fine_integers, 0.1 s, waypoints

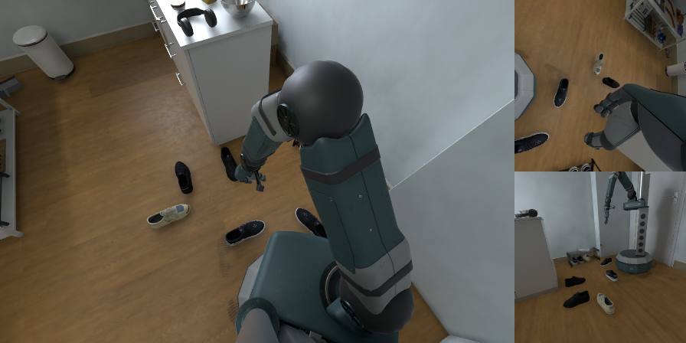R 333 320 764, 27 -43 -86, -12 87 -47, 43, tips 15 18 124, 21 76 125, 4 76 125. Base. Head 20 63. Camera -1 195 1531, 43 15 -89, 34 -94 0
33339,31981,76431,-2724,28074,-6862,4316,1533,1809,12405,2107,7618,12545,417,7633,12518,0,0,0,3477,10995

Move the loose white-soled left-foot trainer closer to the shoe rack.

29143,38713,78407,-7168,26901,-7752,4328,1544,1774,12409,2104,7639,12548,415,7626,12522,0,0,0,3392,10951
